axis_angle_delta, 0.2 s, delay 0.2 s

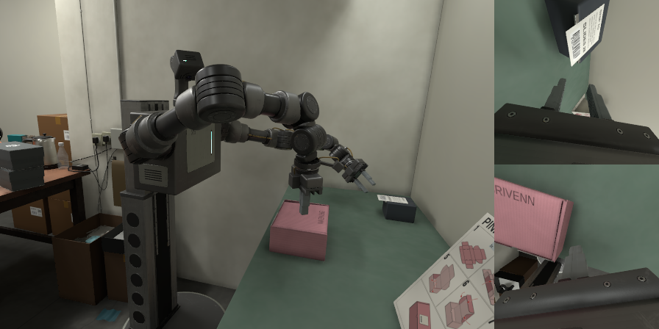R 556 -177 182, -1 14 -99, 54 -84 -12, 0. L 754 359 124, 67 -52 -53, 49 -23 84, 38. Base. Camera 663 -970 493, -33 92 -23, 94 34 3

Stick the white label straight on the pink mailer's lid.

right position: 0.0 0.1 0.0
left position: -0.2 2.5 -0.7; rotation: -0.77 -0.05 0.63 13.3
base: 0.0 0.0 0.0
